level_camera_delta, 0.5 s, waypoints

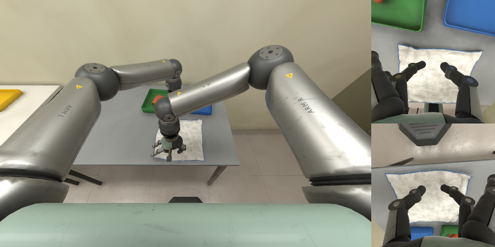R -58 586 260, 0 100 -1, -100 0 -1, 31, tips 0 -25 145, 23 102 129, 0 23 146, -23 102 129. L -56 587 527, 0 100 9, 100 0 -1, 30, tips 0 24 144, 23 -103 129, 0 -23 147, -23 -97 134. Base. Head 0 53. Camera 695, 0 80 60, 100 0 0

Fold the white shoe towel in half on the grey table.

R454534529499449501499t500500500i500500500m500500501r500500500 L500500500500500500501t500500500i500501501m500500500r500495495
